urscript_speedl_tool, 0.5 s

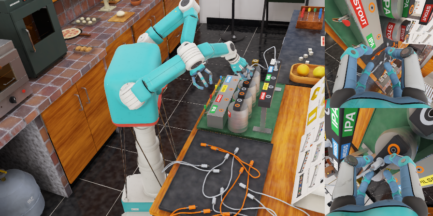R 351 945 1511, 54 84 11, -73 39 56, 34, tips 0 -24 123, 23 0 123, 0 23 122, -25 0 123. L 125 932 1432, 43 71 -56, 90 -41 17, 36, tips 0 25 123, 25 0 123, 0 -24 123, -25 0 123. Base. Camera 1138, -7 59 80, 99 11 0

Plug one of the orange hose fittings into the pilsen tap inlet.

speedl(in_tool([0.000, -0.001, -0.045, 0.00, 0.00, 0.00]), a=5) # right
rq_move(183) # right
set_thumb([0.000, 0.000, 0.000]) # right
set_index([0.000, 0.000, 0.000]) # right
set_middle([0.000, 0.003, 0.000]) # right
set_ring([0.000, 0.000, 0.000]) # right
speedl(in_tool([0.000, 0.000, 0.000, 0.00, 0.00, 0.00]), a=5) # left
rq_move(183) # left
set_thumb([0.000, 0.000, 0.000]) # left
set_index([0.000, 0.000, 0.000]) # left
set_middle([0.000, 0.000, 0.000]) # left
set_ring([0.000, 0.000, 0.000]) # left
set_base([0.000, 0.000, 0.000])
